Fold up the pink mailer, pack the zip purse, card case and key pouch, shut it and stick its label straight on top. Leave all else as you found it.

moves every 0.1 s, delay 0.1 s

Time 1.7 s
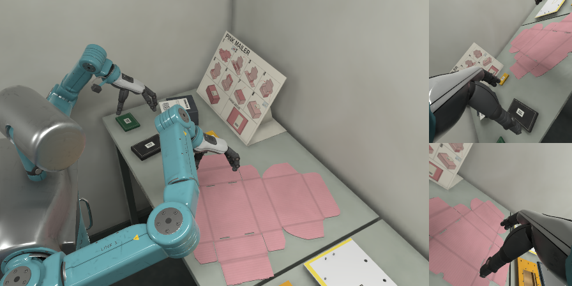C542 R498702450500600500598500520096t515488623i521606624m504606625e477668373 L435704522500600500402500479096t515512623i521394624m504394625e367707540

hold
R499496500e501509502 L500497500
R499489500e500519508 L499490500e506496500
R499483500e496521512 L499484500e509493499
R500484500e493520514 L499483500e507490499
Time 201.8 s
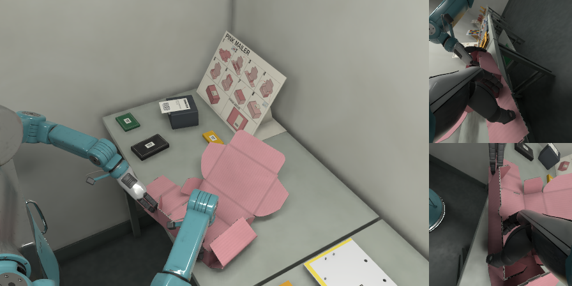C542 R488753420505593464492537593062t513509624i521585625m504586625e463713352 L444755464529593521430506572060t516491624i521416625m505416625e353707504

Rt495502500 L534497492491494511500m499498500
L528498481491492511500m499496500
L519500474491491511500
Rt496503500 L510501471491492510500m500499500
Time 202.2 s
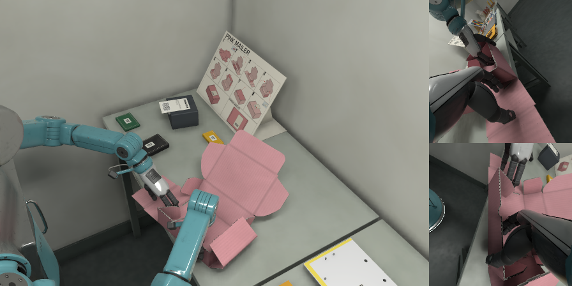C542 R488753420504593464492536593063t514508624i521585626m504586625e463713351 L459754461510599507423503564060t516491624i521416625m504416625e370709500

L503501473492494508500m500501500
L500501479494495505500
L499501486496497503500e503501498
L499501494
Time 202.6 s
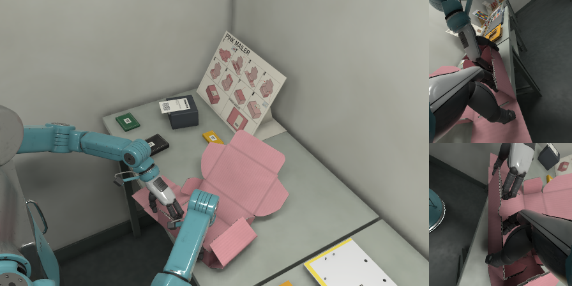C542 R488753420504593464492536593063t514508625i521585626m504586625e463713351 L460754449498600496417500556060t516491624i521416625m504415625e377712495

Rt496504499i502510499 Li501499501
hold
hold
L499501505502503498500
Rt496503500i502511500 L497501513504506495500i502500500
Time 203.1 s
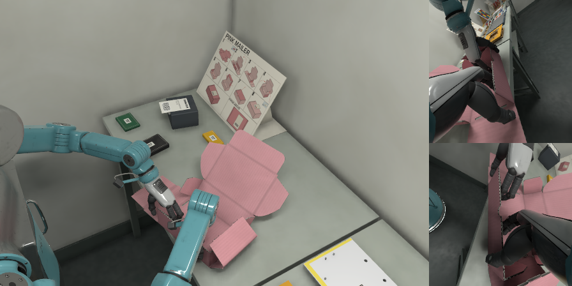C542 R488753420504593464491537593062t515509624i522585625m504586625e463713351 L460754448496600494416500554061t516491624i520415626m504415625e377711495

L494500523507508492500
R500513496 L491499529509509490500i501501499
Rt496502500 L484496531508507489500
L476493532507503489500
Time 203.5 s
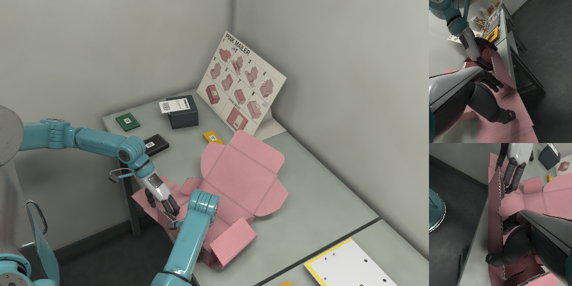C542 R488753420504593464491537593061t515509624i521585625m504586625e463713352 L458753455505600501421503561060t516491624i522415626m504415625e371709499

L474491530505500491500i499500500
Ri501510500 L478490526502497493500t499497500i499504500m500503500
Rt497502500 L489492518496493497500t499491500i499509500m500508500
L499494510490490500500t500488500i500512500m500512500
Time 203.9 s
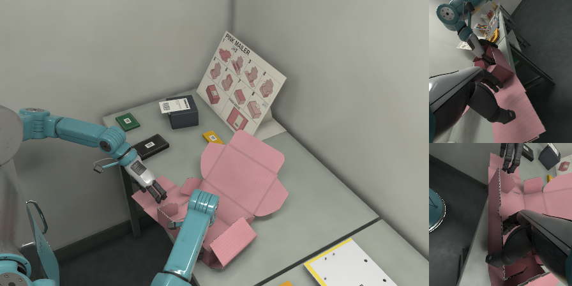C542 R488753420504593464491537593062t515509624i521585625m504586625e463713352 L449750468520597510424509565060t516491624i522416625m504416625e354704506

L506495506487489502500t500489500i500512500m500512500
L507496505487488503500t500490500i500510500m500511500
L507496505487488502500t500493500i500504500m500505500
L506496505487488502500t500498500i500503500m500504500
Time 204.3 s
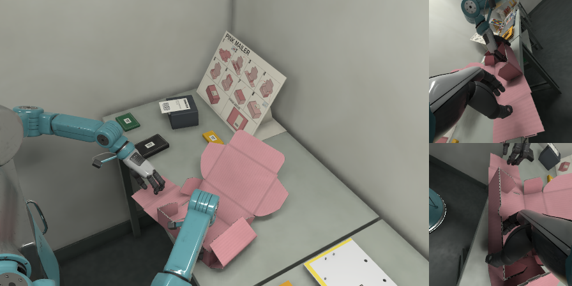C542 R488753420504593464491537593062t515508624i521585625m504586625e463713352 L448746472520598499416518551035t515479624i521429625m504428625e351703507

Ri502511500 L506495506487488502500i500499500m501500500
L506495506487488502500t500497499i500504499m500502499
L506495505488488502500t500499500i500501500m500501500
L506496505487489502500t500497500i500501500m500501500
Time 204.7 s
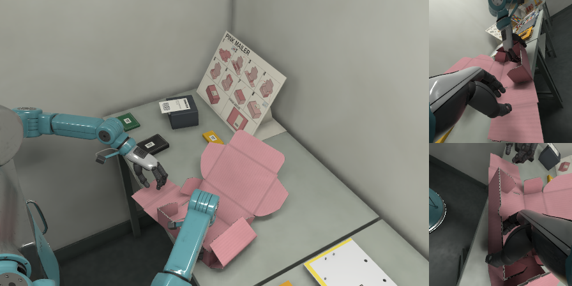C542 R488753420504593464491537593062t515508624i521585625m504586625e463713352 L450744473518597483408523531028t515475624i521432625m504433625e350704506

Rt497502500 L507496505487489502500t501493498i500504499m500503499
L506496505487488502500t500499500i500500501m500500501
L506496505487488502500i500499501m500499501
L506496505487488502500
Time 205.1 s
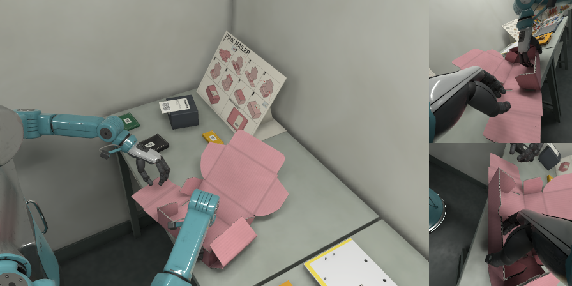C542 R488753420504593464491537593062t515508624i521585626m504586625e463713352 L452741474520592466403523507019t516469623i521436625m504435625e349705506

L506496505488488502500i500499500
Rt498502500 L506496505488488502500
L505496505487488502500
L505496505487488502500
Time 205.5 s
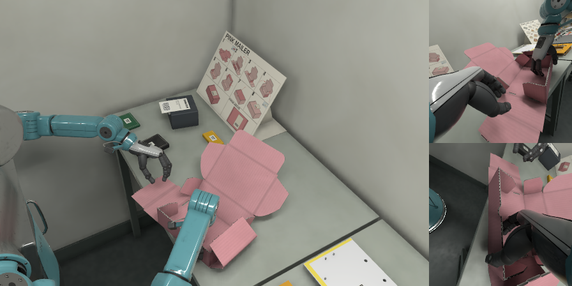C542 R488753420504593464491537593062t515508624i521585626m504586625e463713352 L454739476524585453403519486023t515472624i521434626m504433626e348707505

Rt497502500 L506497505487488502500
L506496505487489502500
L506496504487489502500
Ri502511499 L506497504487488502500
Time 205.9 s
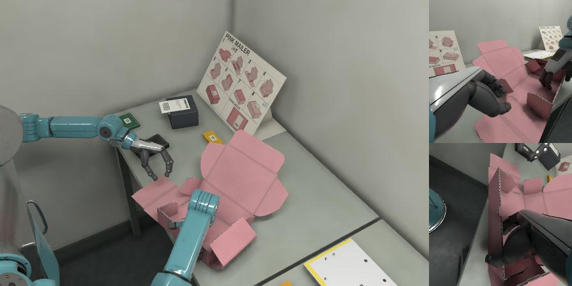C542 R488753420504593464491537593062t515508624i521585626m504586625e463713352 L456736477530577443406512468024t515472624i521434626m504433626e347708504

L509498503487490500500
L513498503486492498500
L518501501485495496500
L522503500485496494500e513510492
